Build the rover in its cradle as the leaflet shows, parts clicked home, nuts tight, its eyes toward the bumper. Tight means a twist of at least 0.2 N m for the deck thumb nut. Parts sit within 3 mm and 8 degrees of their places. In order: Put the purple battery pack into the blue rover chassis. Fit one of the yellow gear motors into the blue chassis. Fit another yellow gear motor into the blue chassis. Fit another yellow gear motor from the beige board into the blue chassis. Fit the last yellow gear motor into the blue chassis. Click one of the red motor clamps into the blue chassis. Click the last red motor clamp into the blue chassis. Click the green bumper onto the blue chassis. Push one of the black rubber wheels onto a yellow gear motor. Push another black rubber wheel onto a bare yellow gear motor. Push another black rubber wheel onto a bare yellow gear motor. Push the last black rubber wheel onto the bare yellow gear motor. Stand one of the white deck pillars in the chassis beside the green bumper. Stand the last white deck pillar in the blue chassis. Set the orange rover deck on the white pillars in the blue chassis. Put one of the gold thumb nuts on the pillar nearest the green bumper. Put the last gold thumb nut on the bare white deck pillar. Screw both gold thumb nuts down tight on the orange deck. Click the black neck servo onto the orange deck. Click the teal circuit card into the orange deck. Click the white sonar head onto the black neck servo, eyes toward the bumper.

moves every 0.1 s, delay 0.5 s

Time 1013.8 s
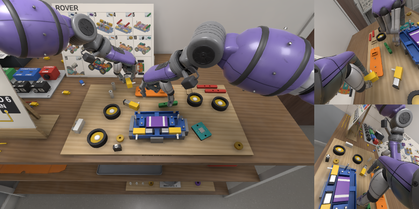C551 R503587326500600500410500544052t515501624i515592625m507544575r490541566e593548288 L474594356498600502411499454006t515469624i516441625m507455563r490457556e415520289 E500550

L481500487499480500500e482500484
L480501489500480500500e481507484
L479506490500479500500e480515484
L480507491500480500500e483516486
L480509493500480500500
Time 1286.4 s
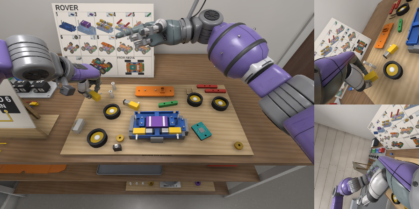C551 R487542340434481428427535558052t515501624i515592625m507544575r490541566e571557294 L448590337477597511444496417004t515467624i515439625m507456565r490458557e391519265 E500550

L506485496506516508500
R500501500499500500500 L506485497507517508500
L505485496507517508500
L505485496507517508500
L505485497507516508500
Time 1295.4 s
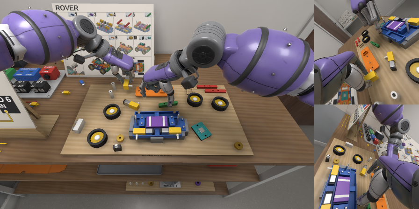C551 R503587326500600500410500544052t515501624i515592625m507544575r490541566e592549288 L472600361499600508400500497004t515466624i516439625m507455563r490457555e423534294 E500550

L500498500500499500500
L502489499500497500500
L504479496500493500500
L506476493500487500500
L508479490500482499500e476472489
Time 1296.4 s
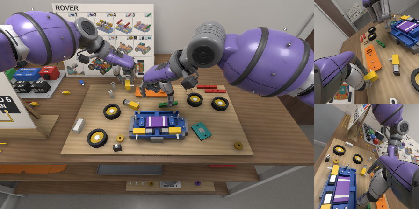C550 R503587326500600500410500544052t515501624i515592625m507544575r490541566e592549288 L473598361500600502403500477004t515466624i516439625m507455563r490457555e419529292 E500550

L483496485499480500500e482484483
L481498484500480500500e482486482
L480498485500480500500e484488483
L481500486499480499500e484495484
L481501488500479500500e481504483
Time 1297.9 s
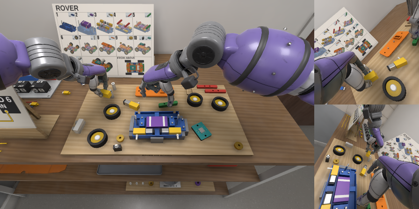C550 R503587326500600500410500544052t515501624i515592625m507544575r490541566e593548288 L451597342499600501475501403004t515466624i516439625m507455563r490457555e393522270 E500550

L495511499
L499504499500499500500
hold
L500500500
hold
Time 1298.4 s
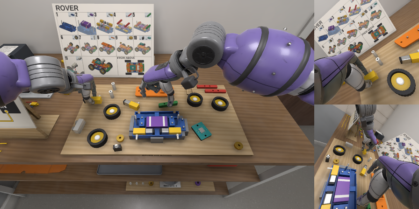C550 R503587326500600500410500544052t515501624i515592625m507544575r490541566e593548288 L442604339498600501507501400004t515466624i516439625m507455563r490457555e392527268 E500550

L500502500
L501503500499500500500e502496503
L501503500e503496504
L501502500e502500502
hold
L499501500
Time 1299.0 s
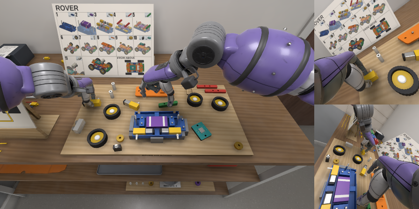C551 R503587326500600500410500544052t515501624i515592625m507544575r490541566e592548288 L441606339498600501509501400004t515466624i516439625m507455563r490457555e392528268 E500550

hold
hold
R500494503495501503500 Lt502481493i503520493
R500488505489503505500 Lt501493498i501507498
R500484507485505506500 Lt500501500i500499500
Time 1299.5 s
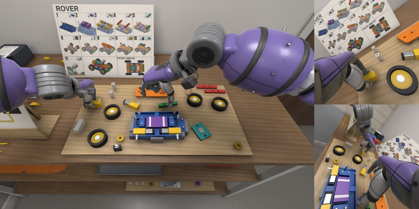C550 R503588326500600500410500544052t515501624i515592625m507544575r490541566e592549288 L442608339498600500509500400004t515466624i516439625m507455563r490457555e392528269 E500550

R500483507484505507500 Lt500501500
R500482508484505508500 Lt500502500i500498500
R500482508484505508500 L500499500t500502500i500498500
R500481507483505508500 L500498500t500506500i500495500m500500502r500501502
R500482506483504508500 L500496500m500501506r500501505
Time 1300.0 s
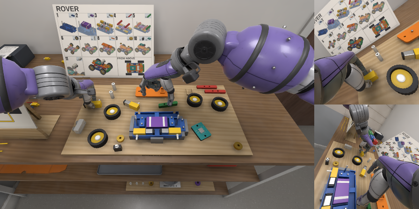C550 R503585327496599490411501546052t515501624i515592625m507544575r490541566e591548289 L442608339498600500509500400005t515467624i515438625m507455563r490457555e392528269 E500550

R501482506483504507500 L500494500i500498500r500501505
R501483506483505507500 L500491501500500499500m499500506r500501505
R500483505483505507500 L500489501m499500506r500501505
R501483505483505508500 L500489500500501499500t500501500i500499500r500501505
R500483505483505508500 L500490500r500501504
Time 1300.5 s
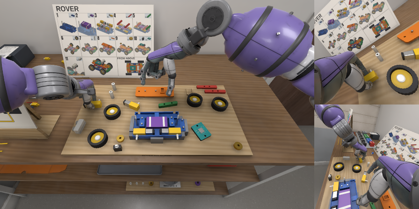C551 R502576330481592465415503553052t515501624i515592625m507544575r490541566e589547290 L442608339498600500509500400011t515471624i515435625m507455563r490457556e392528269 E500550

R501484505483505507500 L500492500
R500484505484505507500 L500495500m500500501
R500484505484505507500
R500484505483505507500e497500502
R501483505483505508500e498500502 Le501498501
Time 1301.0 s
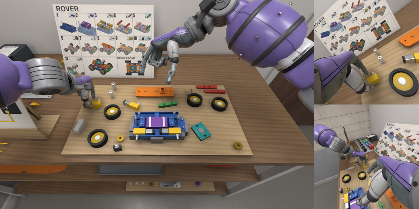C551 R502565332464571439420510559052t515501624i515592625m507544575r490541566e584548293 L442603339499600500508500400016t515475624i515431625m506457573r490459565e391526267 E500550

R501484504483505508500
R500483503483505508500
R499484504483505508500
R500484504483505508500
R500485504483504507500
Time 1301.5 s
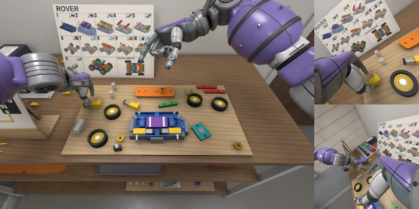C551 R501555334451544425423518562052t515501624i515592625m507544575r490541566e581547294 L442600339500600500508500400017t515475624i515431625m506457574r490460566e391525267 E500550

R500485504483504507500
R499488504483505508500
R499492505484505508500
R499498507486504506500
R498504508489503505500
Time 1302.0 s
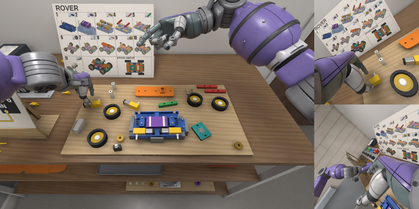C551 R501545336440513421426526561052t515501624i515592625m507544575r490541566e580550294 L442600339500600500508500400017t515475624i515431625m506457574r490460566e391525267 E500550

R498504505494502503500
hold
hold
hold
L500508500500499499500
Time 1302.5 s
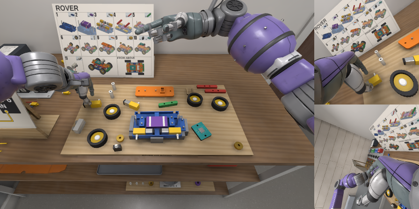C550 R500539339434484426426534558052t515501624i515592625m507544575r490541566e579555292 L442600339500600500508500400017t515475624i515431625m506457574r490460566e391525267 E500550

L500515500t500498500i499502500
L499517500500499500500t500496500i499504500
L499514500i500505500
L500509500t500496500i500505500
Lt500497500i500505500
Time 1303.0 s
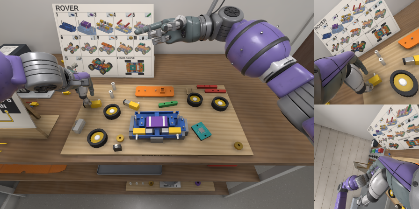C550 R500540340434480428427535558052t515501624i515592625m507544575r490541566e579555292 L442600339500600500508500400017t515475624i515431625m506457574r490460566e391525267 E500550

Lt500497500i500505500
Lt500497500i501506500
Lt500501500i500502499
Lt501490497i502511496m500500499r500500499
R498501501 L500499500t502479493i503520492m500500497r500500497
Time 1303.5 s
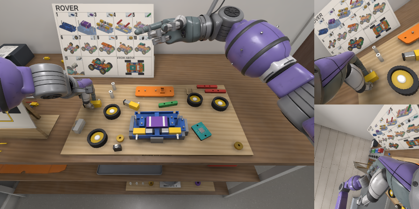C551 R500540340434480428427535558052t515501624i515592625m507544575r490541566e579555292 L442607339500600500509500400010t515471624i515436626m506457574r490460566e392528268 E500550

R486502503 L501490499499503501500t503471489i505525489
R473503504 L503481499499507503500m500500497r500500497
R469505500 L505480499499512506500i505525489m500500497r500500497
R474507497 L508483498499516508500m500500497e502486502
R487505497e496503500 L509485497499518508500m500500497r500500497e503486502
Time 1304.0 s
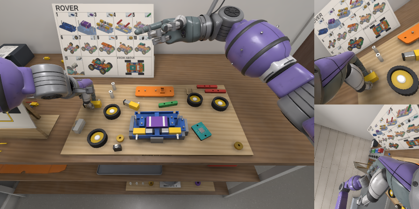C551 R500540340434480428427535558052t515501624i515592625m507544575r490541566e579555292 L442607339500600500509500400006t515470624i516440625m506456574r490460566e392528268 E500550

L509485497499518508500e503486501
R500500500 L508486497499518508500m500500497r500499497e502492501
L509486497499518508500e500498500
L509485497500518508500
L508487496500517509500m500500497r500499498
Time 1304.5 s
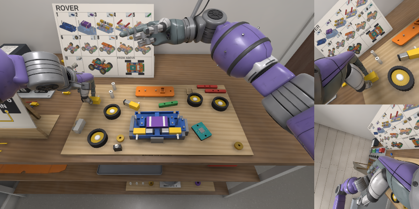C551 R489542340434480428426535558052t515501624i515592625m507544575r490541566e572557294 L443600339492600500493499400005t515468624i516440625m506456569r490460561e392524268 E500550

L508485497501517509500
L507485497502518508500
L507485497504518508500t504473489m500499499r500499499
L506486496505517508500
L506485496506517508500
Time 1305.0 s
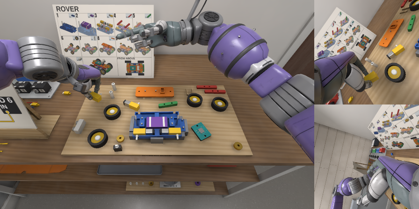C550 R488543340434480428426535558052t515501624i515592625m507544575r490541566e572557294 L448592337477597504459494409005t515468624i516440625m506456566r490459558e393519268 E500550

L505485497506517508500
L505485497506517508500e497499494
L505486496506516508500e495501493
L505486496506517509500e495499493
L505485497506517509500e497494494
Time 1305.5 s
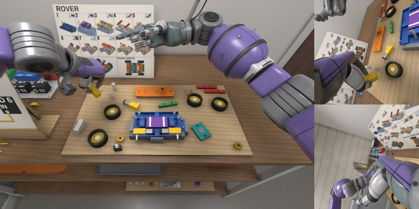C551 R488543340434480428426535558052t515501624i515592625m507544575r490541566e572557294 L451584336465592520433491426005t515468624i516440625m506455563r490457556e392516267 E500550

L505486496506517508500e496498493
L505485496506517508500e495504493
L504486496506517508500e496502493
L504486497506517508500e497497493
L505486497506517508500e497495493
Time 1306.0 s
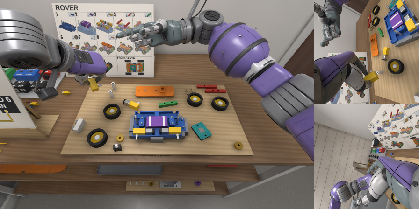C551 R488542340434480428427535558052t515501624i515592625m507544575r490541566e572556294 L453576335462584539417487446005t515468624i516440625m506455563r490457555e391515264 E500550

L504487497505516508500e497498494
L502492498503510505500e498499496
hold
hold
L500500500
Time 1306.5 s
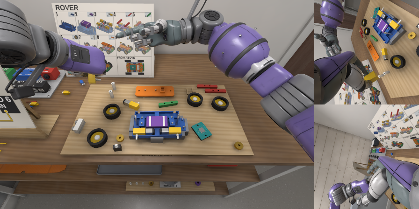C551 R488542340434480428427535558052t515501624i515592625m507544575r490541566e572556294 L456567334466571562406477474005t515468624i516440625m506455563r490457555e388514260 E500550

L500499500501501501500
L502494499503507504500e497506498
L503489497505513506500
L504486496506516508500
L504485497506517508500
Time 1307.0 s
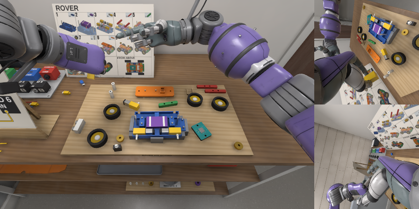C551 R488543340434480428427535558052t515501624i515592625m507544575r490541566e572557294 L457564333470567568405473485005t515468624i516440625m506455563r490457555e388513259 E500550

R500500500 L504485498506517508500
L503485498506517508500e497504495
L503486497506517509500
L503486497506518509500
L504485498506518509500
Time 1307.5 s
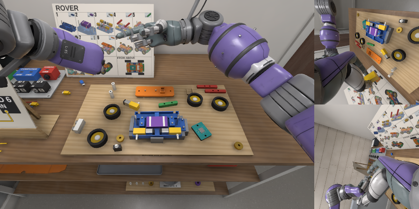C550 R488543340434480428427535558052t515501624i515592625m507544575r490541566e572557294 L459559332477559578407464500005t515468624i516440625m506455563r490457555e387515257 E500550

L503486498506517508500
L503485498506517508500
L503485498506517508500
L503485499506517509500
L503485499506517509500
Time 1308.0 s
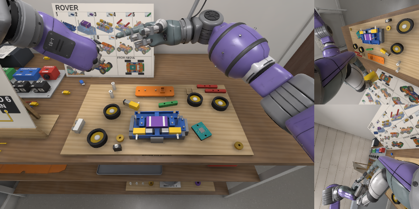C550 R487542340434480428427535558052t515501624i515592625m507544575r490541566e572556294 L461550331498547588419448525005t515468624i516440625m506455563r490457555e385515254 E500550

L503486499506517508500
L504486498506517508500
L504487499507517508500
L504488499507517508500
L505492498508517507500
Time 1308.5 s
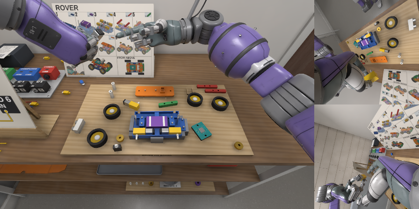C550 R487542340434480428427535558052t515501624i515592625m507544575r490541566e572556294 L464543331517539591436434540005t515468624i516440625m506455563r490457555e385514253 E500550

L507497498508517506500
L508502497509516505500
L509506497510516505500
L510508497511516504500
L511509498510515503500
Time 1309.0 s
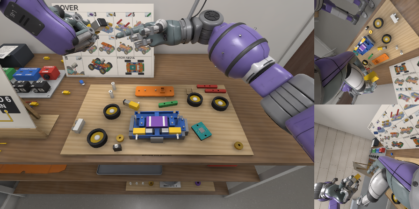C551 R487542340434480428427535558052t515501624i515592625m507544575r490541566e572556294 L466536330539532586460422548005t515468624i516440625m506455563r490457555e386513254 E500550

L513509505507511502500
L515507511504506502500
L511505509
L504502503
hold
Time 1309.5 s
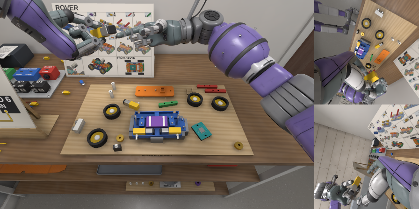C550 R487542340434480428427535558052t515501624i515592625m507544575r490541566e572556294 L472538328561522576481411541005t515468624i516440625m506455563r490457555e385515255 E500550

hold
R504496497505499498500
R507492495511497495500
R509494493515496493500
R508500493516495492500
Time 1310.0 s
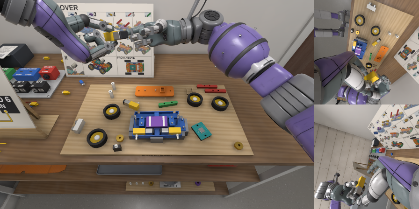C550 R487542340434480428427535558052t515501624i515592625m507544575r490541566e572556294 L477540331566520572486408538005t515468624i516440625m506455563r490457555e388516259 E500550

R507506495517495492500
R505510496517495492500 L500499501499500500500
R504515496517495492500 L499495506496496499500
R504515496517495492500 L499491512492491498500
R504516496517495492500 L499492515489488497500
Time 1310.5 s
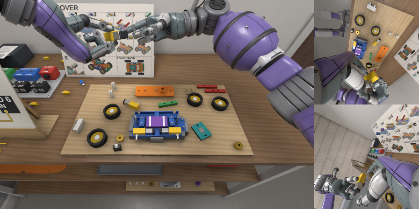C550 R491541337437500423426530561052t515501624i515592625m507544575r490541566e574552295 L477540331566520572486408538005t515468624i516440625m506455563r490457555e388516259 E500550

R504516496518495493500 L499495515488486496500e510488511
R503516495518495493500 L499502513487486496500
R503516495517495492500e508493499 L500509511487486496500
R503516495517495492500 L500517509487486496500
R503515496517495492500 L500519508488485497500
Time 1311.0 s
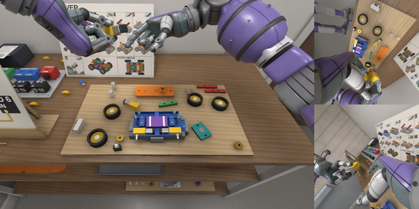C551 R493550335446532422425522562052t515501624i515592625m507544575r490541566e575548296 L476538335559526576479413545005t515468624i516440625m506455563r490457555e390514262 E500550

R503516495517495492500 L500521507488486497500
R503517494517495492500 L500522507487486496500
R504516495517495493500 L500521507487486496500e507500509
R503517494517495492500 L500522508487485496500e509498510
R503517494517495492500 L501521508487486496500
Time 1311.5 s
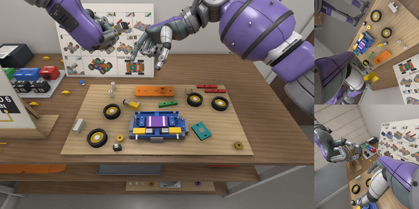C551 R496559333459562433421513560052t515501624i515592625m507544575r490541566e579546295 L475544341541541582461427556005t515468624i516440625m506455563r490457555e394511268 E500550

R503517494517495492500 L500521508487486497500
R504516494517495492500 L500521508487486497500
R504517493517495493500 L500521508488486496500
R504517492517495493500 L500522508488486496500
R504517493517495492500 L500521509488486496500
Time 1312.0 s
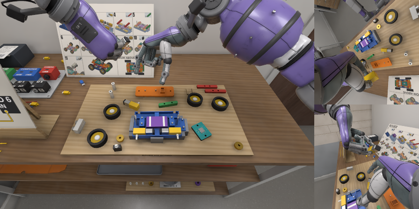C550 R498569331475585453417506556052t515501624i515592625m507544575r490541566e584546293 L475556345524558578441445559005t515468624i516440625m506455563r490457555e398512273 E500550

R505517492517495492500 L500521509487486496500
R505517492516495493500e510499494 L499521509487486496500e511504511
R504518494513496495500 L499521509487486497500
R503518496508498496500 L500521509487486497500
R501513498504499498500 L500523509487486496500
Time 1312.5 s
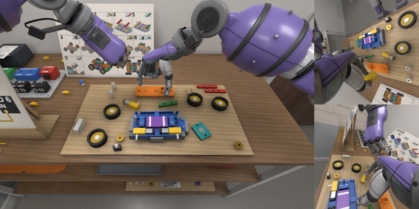C550 R501578328491598481413501549052t515501624i515592625m507544575r490541566e589546290 L474568349509574567423462552005t515468624i516440625m506455563r490457555e403515279 E500550

L499522510488486496500
L499521509488486496500
L499521509487486496500
L499522511487486497500
L498522512488486497500e516512511
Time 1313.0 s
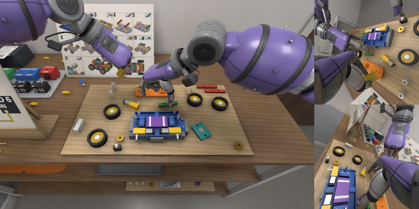C550 R503587326500600499410500544052t515501624i515592625m507544575r490541566e592548288 L474578352500586551411477539005t515468624i516440625m506455563r490457555e408518284 E500550

L498521512488485496500e516511510
L498520512488486496500
L498521512488486497500
L498520513488487497500
L499521510491490497500
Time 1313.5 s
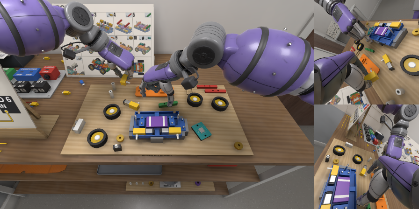C551 R503587326500600500410500544052t515501624i515592625m507544575r490541566e593548288 L473590357496596528402491519005t515468624i516440625m506455563r490457555e414525289 E500550

L499521506494493498500
L500513502
L500505501
hold
hold
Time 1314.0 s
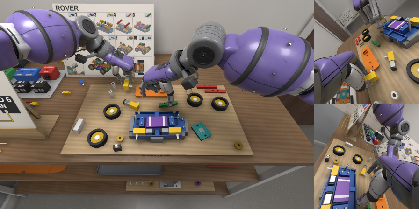C551 R503587326500600500410500544052t515501624i515592625m507544575r490541566e593548288 L472603362499600504400499494005t515468624i516440625m506455563r490457555e426535295 E500550

L501489499500496500500
L503478497500492500500
L507474493500487500500e478473492
L509479490500483500500e478471490
L506483488500480499500e477473488
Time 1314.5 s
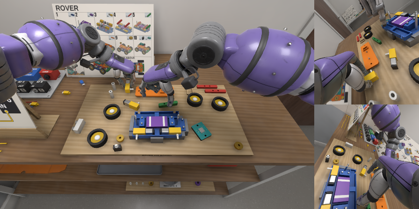C551 R503587326500600500410500544052t515501624i515592625m507544575r490541566e593548288 L472606363500600502400500491005t515468624i516440625m506455563r490457555e428538296 E500550

R500500500 L501486487500480499500e480472487
L495490486500480499500
L490492486500480500500
L485496485499480500500e482481484
L482497486499480499500e481487483
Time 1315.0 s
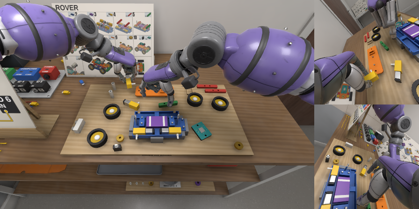C550 R503587326499600500410500544052t515501624i515592625m507544575r490541566e593548288 L475595359499600502406500467005t515468624i516440625m506455563r490457555e418526291 E500550

L480499485500480499500e483486483
L481498485500481500500e485488484
L481499486499480500500e484494484
L480502488499479500500e482506485
L480505490500479500500e480516485
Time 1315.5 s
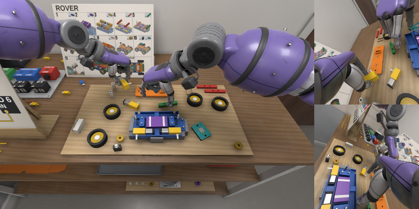C550 R503587326500600500410500544052t515501624i515592625m507544575r490541566e593548288 L469592352499600502424500436005t515468624i516440625m506455563r490457555e408514283 E500550

L480507492500480500500e481521486
L480510493500480500500e484522488
L480511494500480500500
L479513495500480500500
L479514495500480501500
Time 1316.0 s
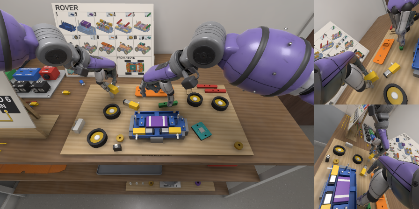C550 R503587326500600500410500544052t515501624i515592625m507544575r490541566e593548288 L459592345499600501451500413005t515468624i516440625m506455563r490457555e399513275 E500550

L480513494500480501500
L481513494501481500500
L485515496500485500500
L490516497500490500500
L495512499500495500500
